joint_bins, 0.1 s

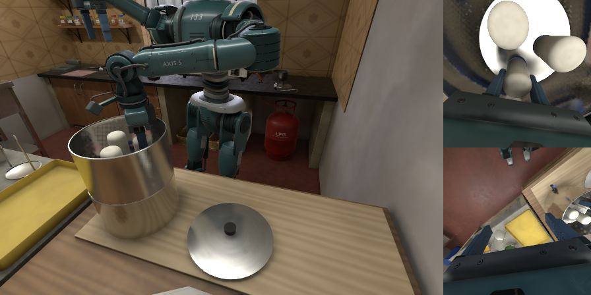R joints 125 30 -96 97 -58 98 -112, 404 -99 475, 0 0 -100, 0 100 0, 110. L joints 88 45 -93 92 88 -85 -158, 501 229 231, 1 0 -100, -42 -91 0, 47. Torso joints 497. Base. Camera 730 724 542, -62 -57 -53, -67 74 -2

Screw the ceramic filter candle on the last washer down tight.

128 128 128 128 128 128 128 255 128 129 129 128 129 128 128 87 128 128 128 128
